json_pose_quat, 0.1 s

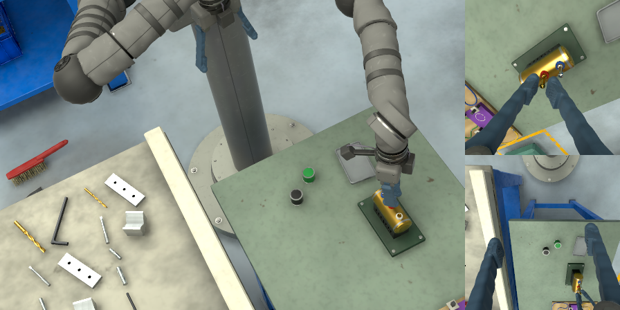R 327 -94 353, 0 0 -100, -12 99 0, 124. L 739 69 132, 10 -3 -99, -66 74 -9, 13. Camera 1352 -406 1575, -53 13 -84, 47 87 -16
{"right": {"position": [0.327, -0.094, 0.353], "rotation": [0.001, 0.060, -0.998, -0.001], "gripper": 0.124}, "left": {"position": [0.739, 0.069, 0.132], "rotation": [0.041, -0.357, 0.932, -0.033], "gripper": 0.013}}

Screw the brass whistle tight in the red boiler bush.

{"left": {"rotation": [0.031, -0.625, 0.779, -0.046]}}
